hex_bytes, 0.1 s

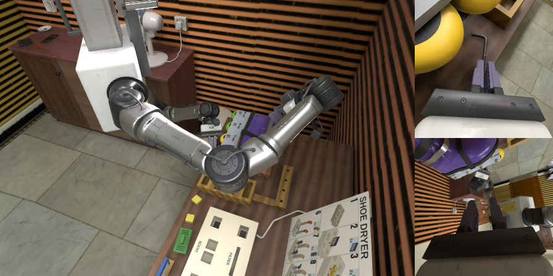R 209 544 625, -50 76 41, -62 0 -78, 24. L -1 856 770, 7 58 -81, -100 0 -9, 6. Base. Camera 878, -2 72 70, 100 3 0

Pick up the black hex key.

800800800800800800BE87FB8007FC800800800FFF800800800
